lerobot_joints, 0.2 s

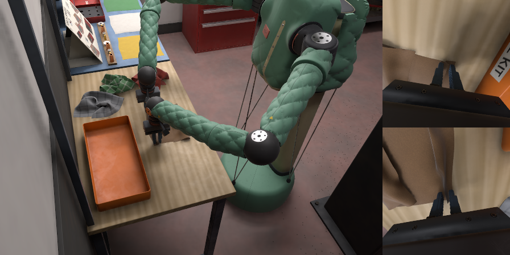R joints 89 29 -111 102 -96 69 -17, 734 -38 863, 0 0 -100, 100 1 0, 15. L joints 81 43 -100 104 79 -75 -27, 745 175 863, 0 0 -100, 100 0 0, 15. Torso joints 734. Base. Camera 967 1176 2011, -25 -65 -72, -95 31 5
{"right_j1.pos": 88.9, "right_j2.pos": 29.2, "right_j3.pos": -111.1, "right_j4.pos": 101.7, "right_j5.pos": -96.0, "right_j6.pos": 68.7, "right_j7.pos": -16.5, "right_grip.pos": 14, "left_j1.pos": 80.6, "left_j2.pos": 43.3, "left_j3.pos": -100.0, "left_j4.pos": 104.2, "left_j5.pos": 78.5, "left_j6.pos": -75.4, "left_j7.pos": -27.0, "left_grip.pos": 14, "t1.pos": 733.6, "forward.pos": 0.0, "left.pos": 0.0, "turn_left.pos": 0.0}

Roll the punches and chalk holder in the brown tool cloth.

{"right_j1.pos": 88.8, "right_j2.pos": 29.2, "right_j3.pos": -111.2, "right_j4.pos": 101.9, "right_j5.pos": -96.2, "right_j6.pos": 68.6, "right_j7.pos": -15.9, "right_grip.pos": 7, "left_j1.pos": 80.4, "left_j2.pos": 43.4, "left_j3.pos": -100.1, "left_j4.pos": 104.4, "left_j5.pos": 78.4, "left_j6.pos": -75.3, "left_j7.pos": -26.9, "left_grip.pos": 7, "t1.pos": 733.3, "forward.pos": 0.0, "left.pos": 0.0, "turn_left.pos": 0.0}
